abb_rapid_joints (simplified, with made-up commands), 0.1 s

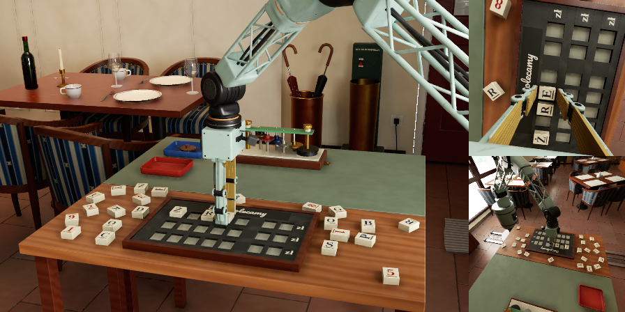R joints 32 51 80 1 49 -32, 810 -485 43, 1 0 -100, 1 100 0, 56. Torso joints 12. Base. Camera 351 854 690, 29 -90 -33, -95 -30 -2
MoveAbsJ [32.0,50.9,80.0,0.6,49.0,-31.9], v10, fine, tool0;
g_MoveTo 56.0;
Set_torso [11.5];
Set_base [0.0,0.0,0.0];

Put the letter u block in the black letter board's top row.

MoveAbsJ [32.0,50.7,79.9,0.4,49.3,-32.0], v10, fine, tool0;
Set_base [-0.1,0.1,0.0];
